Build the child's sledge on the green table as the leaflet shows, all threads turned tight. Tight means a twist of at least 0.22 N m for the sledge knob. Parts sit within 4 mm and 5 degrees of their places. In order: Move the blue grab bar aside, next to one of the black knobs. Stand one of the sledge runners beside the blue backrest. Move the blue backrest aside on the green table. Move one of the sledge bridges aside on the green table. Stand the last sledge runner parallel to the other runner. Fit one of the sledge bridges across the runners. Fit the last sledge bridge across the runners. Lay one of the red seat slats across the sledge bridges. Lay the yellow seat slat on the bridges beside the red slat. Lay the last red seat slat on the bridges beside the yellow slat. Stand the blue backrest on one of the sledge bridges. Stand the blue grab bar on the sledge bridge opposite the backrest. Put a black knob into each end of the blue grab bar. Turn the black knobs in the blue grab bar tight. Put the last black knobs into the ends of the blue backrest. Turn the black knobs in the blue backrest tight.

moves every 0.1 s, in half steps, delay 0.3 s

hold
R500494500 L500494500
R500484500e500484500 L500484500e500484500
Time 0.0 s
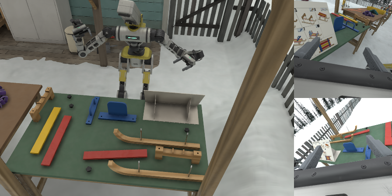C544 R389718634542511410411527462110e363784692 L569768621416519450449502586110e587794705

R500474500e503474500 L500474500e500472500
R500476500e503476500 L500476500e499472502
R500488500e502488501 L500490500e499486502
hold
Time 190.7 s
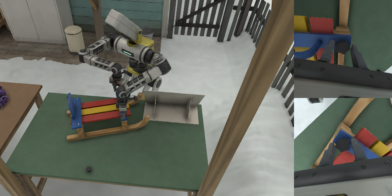C544 R454790567500600500593500462041e393736604 L469790508500600500518500402042e530705532

R500500500500478500500 L500500500502386501500e501502498
R500500500500562500500 L500500500500386500500e501504498
R500500500500604500500 L500500500501386498500e501504498
R500500500500612500500 L500498500500386500500e500502500
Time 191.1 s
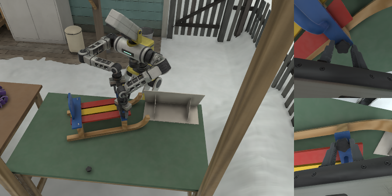C544 R455790567500600500595500530032e392736604 L469790508500600500578500438042e530704532

R500500500500614500500 L500500500500386500500
R500500500500614500500 L500500500500386500500e500500500
R500498500500614500500 L500500500500386500500
R500498500500606500500 L502502501500394500500e505506496
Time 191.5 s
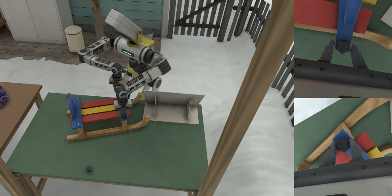C544 R454790567500600500592500462032e393736604 L469790508500600500596500526042e530705532

R500498500498568499500 L499498502500434500500
R500498500500526500500 L500500500500474500500
hold
hold
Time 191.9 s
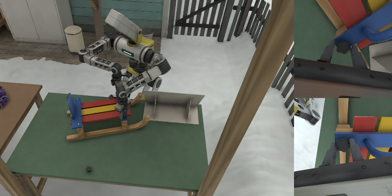C544 R454790567500600500545500411032e393735604 L469790508500600500556500583042e530705532

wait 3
R499496502
hold
hold
R500496500500546500500 L500500500500546500487
R500496500500592500500 L500500500500592500500
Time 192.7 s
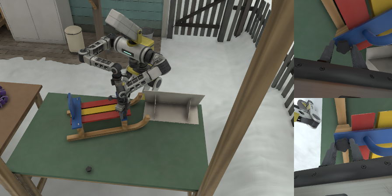C544 R454790567500600500535500406032e393735604 L469790508500600500547500588042e530705532

R500496500500614500500 L501500498500612500500
R500496500500614500500 L501500498500614500500
R499496502499614502500 L501500498500614500500
R499496502499614502500 L501500498500614500500
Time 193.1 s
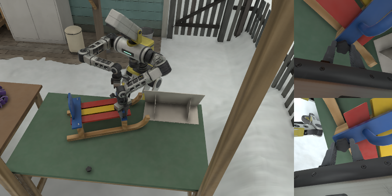C544 R454790567500600501503500400032e393735604 L469790508500600500572500569033e531706532

R500496500500614500500 L501500498500614500500
R500496500500614500500 L501500498500614500500
R500496500499614502500 L501500498500612500500e509520494
R500496500499614502500 L501500498500612500500
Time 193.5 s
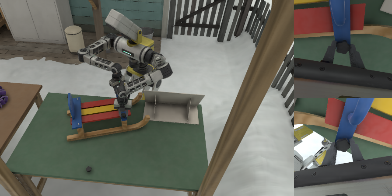C544 R454790567500600500422500438032e393734604 L469790508500600500599500483033e533710530

R500496500499614502500e499486502 L500500500500614500500e500500500
R500496500498614499500 L500500500500614500500
R500496500498614499500 L500500500500614500500
R500496500500614500500 L501500498500614500500e497498500
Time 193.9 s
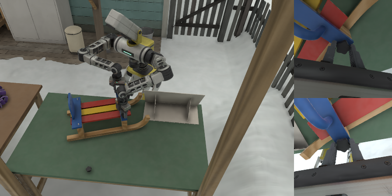C544 R454790567500600500401500516032e393734604 L469790508500600500555500416033e535714529

R500496500500614500500 L501500498500614500500
R500496500500598500510 L500500500499614502500
R500496500500522500509 L500500500499614502500e500498500
R499498502500438500500 L501498498500614500500
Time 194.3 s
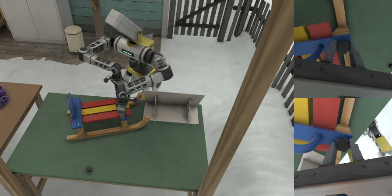C544 R455790567500600500445500583032e393732604 L469790508500600501475501403033e534713529

R499502502500396500500 L501498498498614499500
R500500500500386500500 L500498500497614500500e499496502
R500500500500386500500 L500498500499614502500
R500500500500386500500 L500498500500614500500
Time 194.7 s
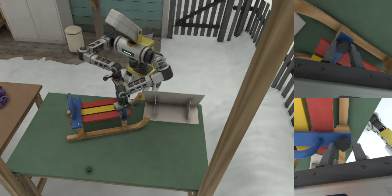C544 R454790567500600500443500582041e392731604 L469790508500600501412500453033e534713529

R500500500502386501500 L500498500500614500500
R500500500499386502500 L500498500500598500510
R502500501500386500500 L501498498500522500508
R502500501500386500500 L501498498500438500500
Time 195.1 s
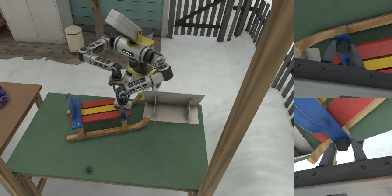C544 R454790567501600500401500514041e392733604 L469790508500600500406500534033e535714529

R500500500500388500500 L500500500500396500500
R500500500500388500500 L499500502500386500500
R500500500500386500500 L500500503500386500500
R500500500500386500500 L500500500500386500500
